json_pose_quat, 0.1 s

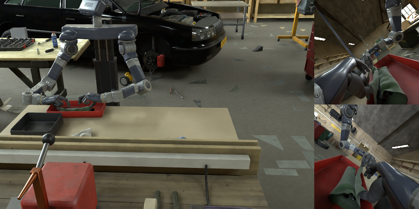R 463 -157 886, 0 68 -73, 0 73 68, 43, tips 15 18 124, 23 76 126, 6 75 125, -10 40 66, -21 39 60. L 455 -34 904, 0 -68 -73, 0 73 -68, 42, tips 15 -19 124, 24 -75 125, 6 -76 126, -10 -40 66, -21 -39 59. Base. Camera 2220 527 1744, -90 -5 -43, -5 100 -1
{"right": {"position": [0.463, -0.157, 0.886], "rotation": [0.002, 0.001, 0.930, 0.367], "gripper": 0.043, "thumb": [0.015, 0.018, 0.124], "index": [0.023, 0.076, 0.126], "middle": [0.006, 0.075, 0.125], "ring": [-0.010, 0.040, 0.066], "little": [-0.021, 0.039, 0.060]}, "left": {"position": [0.455, -0.034, 0.904], "rotation": [0.002, 0.000, 0.930, -0.367], "gripper": 0.042, "thumb": [0.015, -0.019, 0.124], "index": [0.024, -0.075, 0.125], "middle": [0.006, -0.076, 0.126], "ring": [-0.010, -0.040, 0.066], "little": [-0.021, -0.039, 0.059]}, "base": [0.000, 0.000, 0.000]}

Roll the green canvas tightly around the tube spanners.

{"right": {"gripper": 0.036, "thumb": [0.015, 0.022, 0.124], "index": [0.023, 0.070, 0.126], "middle": [0.007, 0.070, 0.125], "ring": [-0.010, 0.040, 0.065], "little": [-0.021, 0.040, 0.059]}, "left": {"gripper": 0.035, "thumb": [0.015, -0.024, 0.124], "index": [0.024, -0.070, 0.125], "middle": [0.006, -0.071, 0.126], "ring": [-0.010, -0.041, 0.066]}}
